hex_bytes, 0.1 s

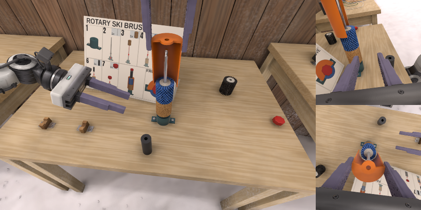R 21 175 347, 0 100 0, -99 0 10, 73. L -102 328 301, 92 37 -11, -11 0 -99, 45. Camera 486, 0 75 66, 100 0 0

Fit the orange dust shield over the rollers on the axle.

8007FF800800800800787800800801800800800A6B
